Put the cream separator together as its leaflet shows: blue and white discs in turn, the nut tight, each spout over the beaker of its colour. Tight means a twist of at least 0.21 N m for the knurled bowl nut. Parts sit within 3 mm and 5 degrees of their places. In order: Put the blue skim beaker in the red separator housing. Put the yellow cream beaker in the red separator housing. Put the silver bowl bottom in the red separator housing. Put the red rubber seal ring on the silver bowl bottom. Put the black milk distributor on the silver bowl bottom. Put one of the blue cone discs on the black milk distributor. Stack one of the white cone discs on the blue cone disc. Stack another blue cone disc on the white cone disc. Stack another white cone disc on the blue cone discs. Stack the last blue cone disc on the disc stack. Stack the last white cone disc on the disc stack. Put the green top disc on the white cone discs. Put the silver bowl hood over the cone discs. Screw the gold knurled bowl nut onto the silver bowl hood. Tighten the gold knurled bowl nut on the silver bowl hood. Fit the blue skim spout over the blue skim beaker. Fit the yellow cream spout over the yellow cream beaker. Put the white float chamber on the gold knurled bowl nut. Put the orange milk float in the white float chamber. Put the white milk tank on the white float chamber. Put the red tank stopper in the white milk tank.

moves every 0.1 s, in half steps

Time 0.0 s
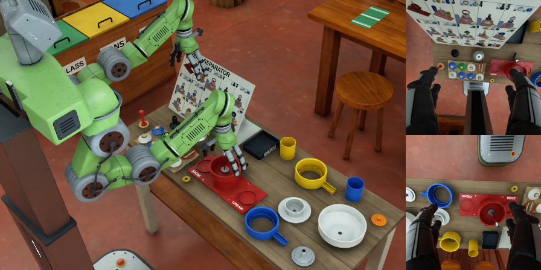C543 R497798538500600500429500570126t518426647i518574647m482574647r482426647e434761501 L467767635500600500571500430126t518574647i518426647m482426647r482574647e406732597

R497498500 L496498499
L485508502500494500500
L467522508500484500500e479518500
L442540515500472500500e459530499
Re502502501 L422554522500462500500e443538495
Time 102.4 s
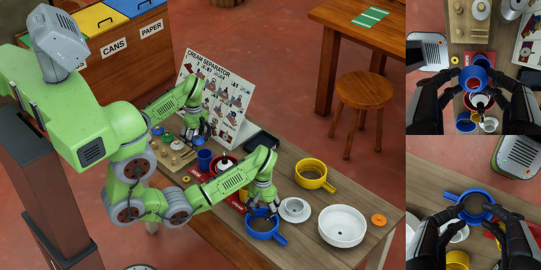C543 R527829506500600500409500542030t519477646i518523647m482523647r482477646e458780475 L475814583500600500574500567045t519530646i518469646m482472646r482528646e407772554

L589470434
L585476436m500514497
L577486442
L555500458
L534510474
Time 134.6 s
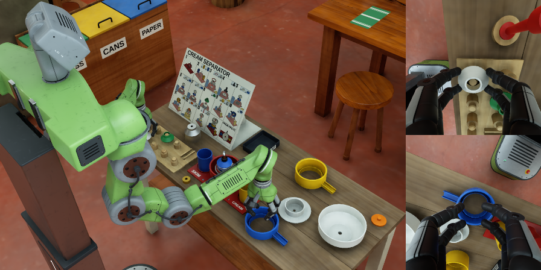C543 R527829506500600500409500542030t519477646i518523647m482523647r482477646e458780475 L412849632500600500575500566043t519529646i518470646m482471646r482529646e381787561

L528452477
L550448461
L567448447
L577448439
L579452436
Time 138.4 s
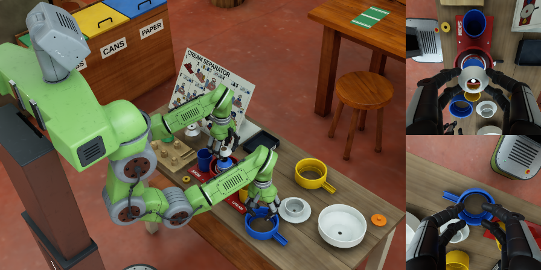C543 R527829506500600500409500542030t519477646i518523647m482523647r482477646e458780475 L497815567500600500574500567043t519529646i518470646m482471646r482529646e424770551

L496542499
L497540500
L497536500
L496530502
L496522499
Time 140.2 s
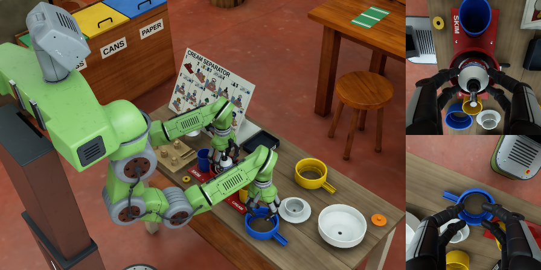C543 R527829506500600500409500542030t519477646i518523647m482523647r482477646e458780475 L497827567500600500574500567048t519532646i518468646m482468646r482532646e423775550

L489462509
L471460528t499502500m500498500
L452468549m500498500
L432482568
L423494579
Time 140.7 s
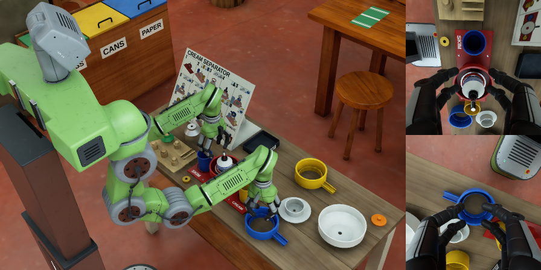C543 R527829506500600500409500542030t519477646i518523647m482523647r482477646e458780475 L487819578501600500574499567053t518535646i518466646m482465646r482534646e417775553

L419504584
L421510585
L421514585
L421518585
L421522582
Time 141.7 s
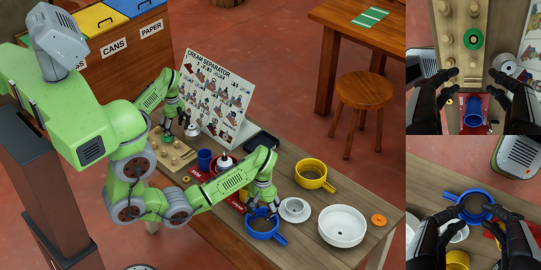C543 R527829506500600500409500542030t519477646i518523647m482523647r482477646e458780475 L447830620500600500575500567053t518535646i518465646m482465646r482534646e396781564

L433538571
L442540561
L459536541
L475530523
L489516509
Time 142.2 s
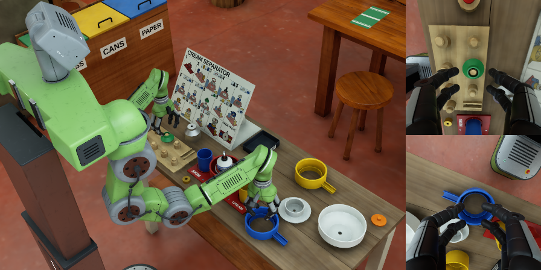C543 R527829506500600500409500542030t519477646i518523647m482523647r482477646e458780475 L437839632500600500574500567053t518535646i518465646m482465646r482534646e393783569

L496506502
hold
hold
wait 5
L501498496
hold
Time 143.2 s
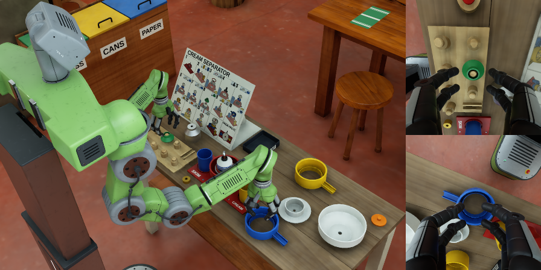C543 R527829506500600500409500542030t519477646i518523647m482523647r482477646e458780475 L436840632500600500574500567053t518535646i518465646m482465646r482534646e392783569

hold
hold
L498518499
L498538499
L500550497
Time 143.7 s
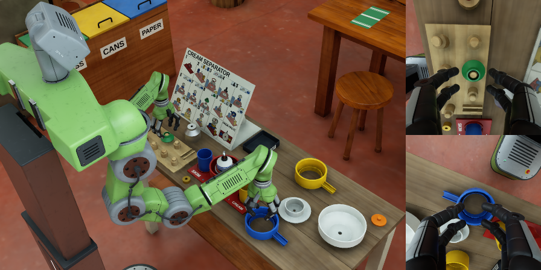C543 R527829506500600500409500542030t519477646i518523647m482523647r482477646e458780475 L436844632500600500574500567053t518535646i518465646m482465646r482534646e392784569

L500548497
L500538497
L498524499
L498510499
hold
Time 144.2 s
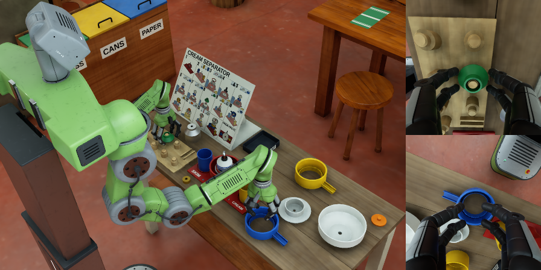C543 R527829506500600500409500542030t519477646i518523647m482523647r482477646e458780475 L437852632500600500574500567053t518535646i518465646m482465646r482534646e393785569

hold
hold
L499498502t500497500i500503500m500502500r500498500
L496500502t500495500i500505500m500505500r500496500
hold
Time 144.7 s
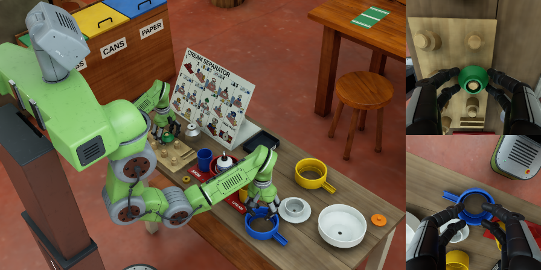C543 R527829506500600500409500542030t519477646i518523647m482523647r482477646e458780475 L436853632500600500574500567048t518532647i518468646m482468646r482532646e392785569

Lt500495500i500505500m500504500r500496500
Lt500501500i500499500m500500501r500500501
Lt500496499i500506499m500506499r500494499
Lt500491498i500513497m500513497r500488497
Lt500487497i500519495m500518495r500483495
Li500517496m500516496r500484496
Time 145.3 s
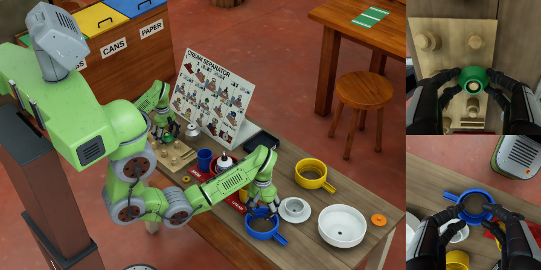C543 R527829506500600500409500542030t519477646i518523647m482523647r482477646e458780475 L436853632500600500574500567044t518530646i518470646m482471646r482529646e392786569

L500496500
L500486500498500499500
L498472499
L501458496
L508448488
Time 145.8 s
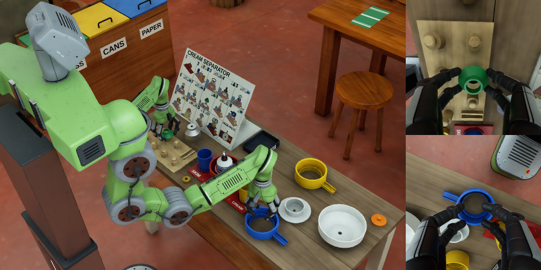C543 R527829506500600500409500542030t519477646i518523647m482523647r482477646e458780475 L437847631501600500574500567044t519530646i518470646m482471646r482529646e392785569

L526438470
L546432450
L561432433
L567438426499500502500
L570444423
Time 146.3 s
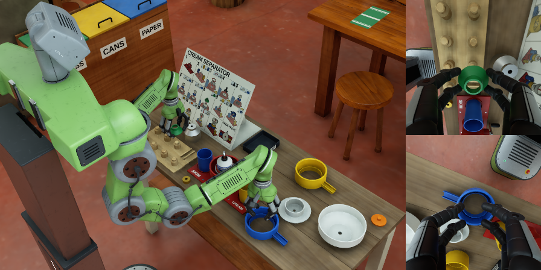C543 R527829506500600500409500542030t519477646i518523647m482523647r482477646e458780475 L450830617500600500574500567044t519530646i518470646m482471646r482529646e395782564

L571448421
L571450421
L572452420
L572454420
L574456418
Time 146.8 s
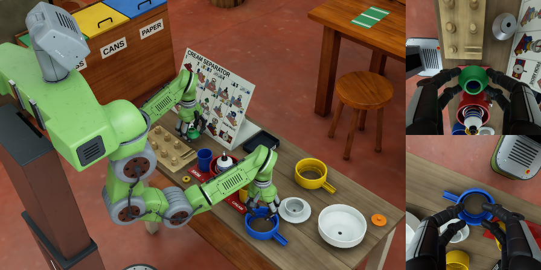C543 R527829506500600500409500542030t519477646i518523647m482523647r482477646e458780475 L467819599500600500574500567044t519530646i518470646m482471646r482529646e404777560

L575460420
L575462417
L574466418
L574470418
L570476423
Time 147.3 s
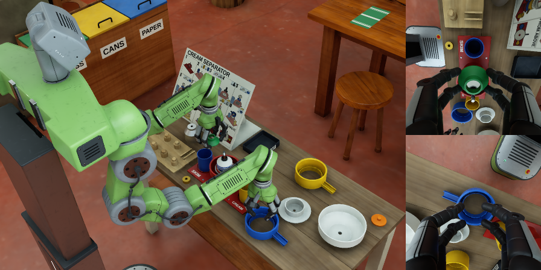C543 R527829506500600500409500542030t519477646i518523647m482523647r482477646e458780475 L489810576500600500574500567044t519530646i518470646m482471646r482529646e417771555

L563484430
L546500447
L526510467
L509510487
L500502497
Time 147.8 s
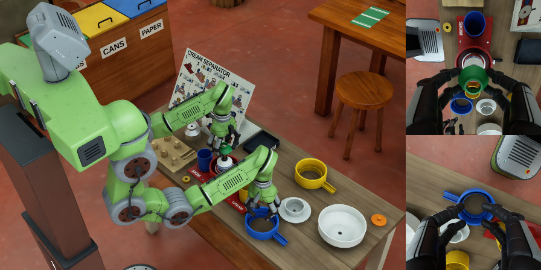C543 R527829506500600500409500542030t519477646i518523647m482523647r482477646e458780475 L498811566500600499574501567044t519530646i518470646m482471646r482529646e425769551

hold
hold
hold
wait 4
L496498502
hold
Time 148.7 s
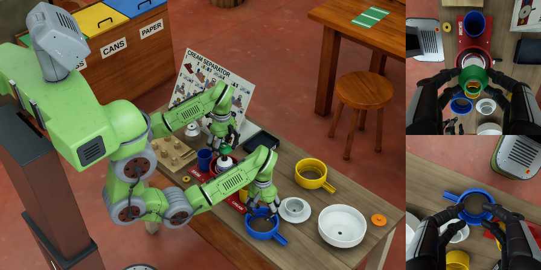C543 R527829506500600500409500542030t519477646i518523647m482523647r482477646e458780475 L498811567500600499574500567044t519530646i518470646m482471646r482529646e425769551

hold
hold
L497506500
L497514500
L496524499
L496532499
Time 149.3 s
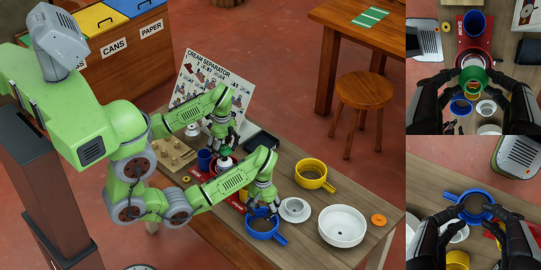C543 R527829506500600500409500542030t519477646i518523647m482523647r482477646e458780475 L498814567500600499574500567044t519530646i518470646m482471646r482529646e425770551

L496540499
L497544500
L497538500
L497528500i501516496m501514497r501486497
L497520500
